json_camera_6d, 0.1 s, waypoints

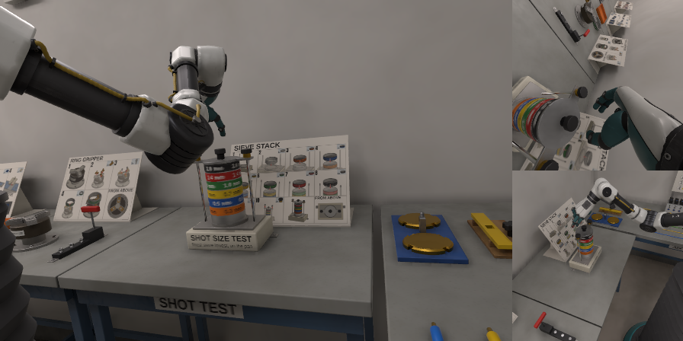R -124 -107 971, 41 73 54, -84 7 54, 44, tips 15 17 124, 24 76 125, 7 77 125, -10 40 66, -22 39 60. Base. Camera 367, -11 -98 -17
{"arm": {"position": [-0.124, -0.107, 0.971], "rotation": [-0.356, 0.677, -0.644, -0.839, 0.071, 0.539], "gripper": 0.044, "thumb": [0.015, 0.017, 0.124], "index": [0.024, 0.076, 0.125], "middle": [0.007, 0.077, 0.125], "ring": [-0.010, 0.040, 0.066], "little": [-0.022, 0.039, 0.060]}, "base": [0.000, 0.000, 0.000]}

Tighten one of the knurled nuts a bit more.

{"arm": {"position": [-0.136, -0.106, 0.975], "rotation": [-0.287, 0.677, -0.678, -0.886, 0.081, 0.456], "gripper": 0.044, "thumb": [0.015, 0.017, 0.124], "index": [0.024, 0.077, 0.125], "middle": [0.006, 0.077, 0.125], "ring": [-0.010, 0.040, 0.065], "little": [-0.021, 0.039, 0.059]}, "base": [0.000, 0.000, -0.001]}
